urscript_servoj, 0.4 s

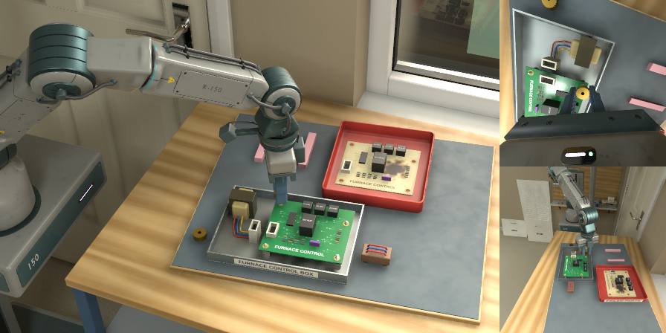R joints 14 41 45 90 -32 62 -168, 593 152 69, 0 0 -100, -46 89 0, 24. Torso joints 512. Base. Camera 1000 -872 1122, -31 68 -67, 93 37 -5
servoj([0.2405, 0.7223, 0.7879, 1.5722, -0.5621, 1.0858, -2.9292])
rq_move(200)
set_torso([0.512])
set_base([0.000, 0.000, 0.0000])

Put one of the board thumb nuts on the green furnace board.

servoj([0.2389, 0.7316, 0.7815, 1.5796, -0.5697, 1.0703, -2.9246])
rq_move(214)
set_base([0.000, 0.000, 0.0002])
